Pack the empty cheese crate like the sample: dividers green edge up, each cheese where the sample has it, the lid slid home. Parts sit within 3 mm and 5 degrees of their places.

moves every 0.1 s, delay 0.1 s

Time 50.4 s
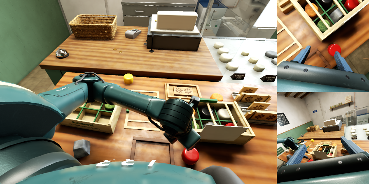C545 R619550269464507593593506536110e598600184 L543615302532592522557500418077e464581330 E530546

L524502477
L513501488
hold
L500500500
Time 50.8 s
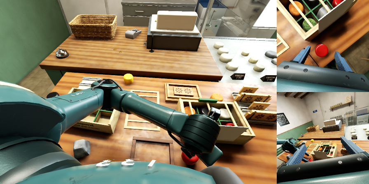C545 R619550269464507593593506536110e598600184 L549615296532592522557500418077e472583327 E530546

hold
L500502500500501500494
L500511501
L500521501
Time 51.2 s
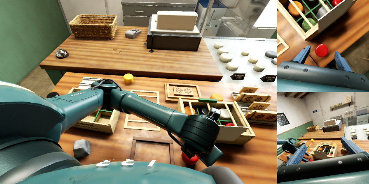C545 R619550269464507593593506536110e598600184 L549617297533592522557500418071e472584327 E530546

L499525501500500500495
L499524501
L500521500
L500518500
